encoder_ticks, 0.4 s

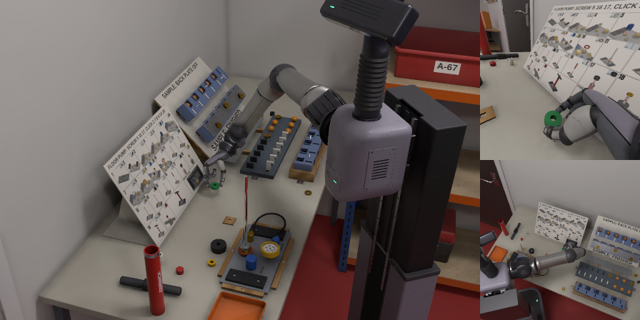R joints 144 87 -31 71 32 -49 -87, 312 -472 49, 11 61 -79, 99 -17 0, 16, tips 13 18 104, 13 57 105, 6 37 57, -8 35 51. Torso joints 823. Base. Camera 686 1051 1126, -25 -81 -53, -96 29 0
3684,3037,1693,2851,2413,1488,1061,16,13,18,104,13,57,105,6,37,57,-8,35,51,823,0,0,2048

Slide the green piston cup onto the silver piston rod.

3690,2924,1643,2950,2431,1439,997,1,13,24,103,13,52,104,6,37,57,-8,35,50,823,0,0,2048
